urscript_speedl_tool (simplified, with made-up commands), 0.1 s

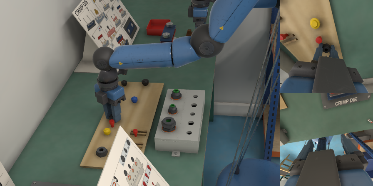R 174 727 1461, 0 100 0, 21 0 98, 94. L -162 842 1132, 0 100 0, -74 0 67, 26. Base. Camera 857, -5 55 83, 100 8 0

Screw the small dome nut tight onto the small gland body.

right: speedl(in_tool([0.000, 0.000, 0.000, 0.00, 0.00, 0.00]), a=5)
right: rq_move(0)
left: speedl(in_tool([0.001, 0.001, -0.028, 0.00, 0.00, 0.00]), a=5)
left: rq_move(254)
set_base([0.000, 0.000, 0.00])
